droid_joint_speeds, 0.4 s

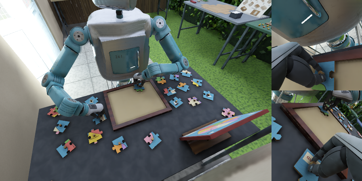R joints 38 47 -29 101 90 -91 -71, 419 -244 25, 0 0 -100, -23 97 0, 1, tips 15 34 125, 16 57 126, 6 44 70. L joints 48 29 -59 123 86 -94 -58, 264 59 40, -1 -1 -100, 77 64 -1, 2, tips 15 -33 125, 16 -56 126, 6 -44 68. Torso joints 257. Base. Camera 848 -146 677, -64 20 -75, 30 95 -1

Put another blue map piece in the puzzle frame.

[0.20, 0.00, -0.02, 0.20, 0.19, -0.29, 0.05, 1.00, 0.000, 0.000, 0.000, 0.000, 0.000, 0.000, 0.000, 0.000, 0.000, 0.00, 0.00, 0.00, 0.00, 0.00, 0.00, 0.00, 0.95, 0.000, 0.018, 0.003, -0.002, -0.018, 0.003, 0.000, 0.000, 0.000, 0.000, 0.000, 0.000, 0.000]
